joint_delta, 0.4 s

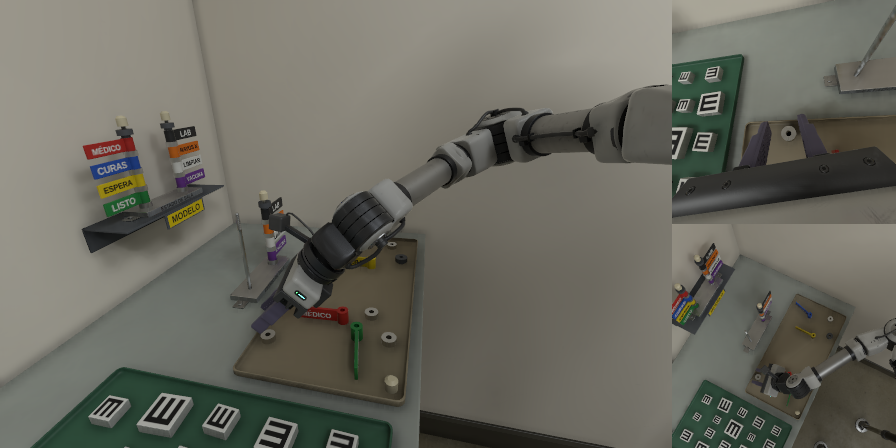R joints 34 82 -107 126 -147 55 65, 669 298 55, 49 51 -71, 71 -70 -1, 38. Torso joints 661. Camera 256 467 381, 73 -57 -38, -63 -78 -5

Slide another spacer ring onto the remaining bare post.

R500490480487479483500500 T496
